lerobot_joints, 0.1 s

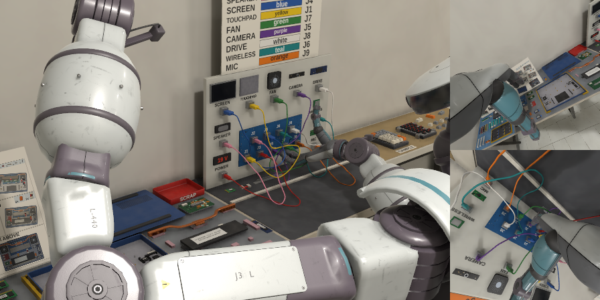R joints 58 21 9 87 50 -39 152, 964 -445 178, 85 14 50, 49 12 -86, 119, tips 22 -45 130, 30 160 130, 5 160 132. L joints 129 77 -55 110 86 -98 30, 609 461 482, 0 0 -100, -100 0 0, 119, tips 21 14 152, 30 -130 154, 6 -130 154. Torso joints 380. Base. Camera -397 959 887, 72 -58 -38, -63 -78 1
{"right_j1.pos": 57.8, "right_j2.pos": 20.8, "right_j3.pos": 8.7, "right_j4.pos": 87.4, "right_j5.pos": 49.8, "right_j6.pos": -39.1, "right_j7.pos": 152.0, "right_grip.pos": 100, "right_thumb_x.pos": 21.6, "right_thumb_y.pos": -44.7, "right_thumb_z.pos": 130.3, "right_index_x.pos": 30.0, "right_index_y.pos": 159.9, "right_index_z.pos": 130.4, "right_middle_x.pos": 5.4, "right_middle_y.pos": 160.5, "right_middle_z.pos": 131.8, "left_j1.pos": 129.0, "left_j2.pos": 77.4, "left_j3.pos": -55.3, "left_j4.pos": 109.9, "left_j5.pos": 86.3, "left_j6.pos": -97.9, "left_j7.pos": 30.3, "left_grip.pos": 100, "left_thumb_x.pos": 21.5, "left_thumb_y.pos": 13.7, "left_thumb_z.pos": 151.9, "left_index_x.pos": 29.9, "left_index_y.pos": -129.7, "left_index_z.pos": 153.6, "left_middle_x.pos": 5.8, "left_middle_y.pos": -130.2, "left_middle_z.pos": 154.5, "t1.pos": 379.9, "forward.pos": 0.0, "left.pos": 0.0, "turn_left.pos": 0.0}

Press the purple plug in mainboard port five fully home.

{"right_j1.pos": 58.6, "right_j2.pos": 20.3, "right_j3.pos": 8.3, "right_j4.pos": 85.6, "right_j5.pos": 49.5, "right_j6.pos": -38.4, "right_j7.pos": 151.6, "right_grip.pos": 100, "right_thumb_x.pos": 21.7, "right_thumb_y.pos": -44.7, "right_thumb_z.pos": 130.4, "right_index_x.pos": 30.1, "right_index_y.pos": 160.1, "right_index_z.pos": 130.3, "right_middle_x.pos": 5.4, "right_middle_y.pos": 160.5, "right_middle_z.pos": 131.8, "left_j1.pos": 129.0, "left_j2.pos": 77.4, "left_j3.pos": -55.3, "left_j4.pos": 109.8, "left_j5.pos": 86.3, "left_j6.pos": -97.8, "left_j7.pos": 30.3, "left_grip.pos": 100, "left_thumb_x.pos": 21.5, "left_thumb_y.pos": 13.7, "left_thumb_z.pos": 151.9, "left_index_x.pos": 29.9, "left_index_y.pos": -129.7, "left_index_z.pos": 153.6, "left_middle_x.pos": 5.8, "left_middle_y.pos": -130.2, "left_middle_z.pos": 154.5, "t1.pos": 379.9, "forward.pos": -0.1, "left.pos": -0.1, "turn_left.pos": 0.0}
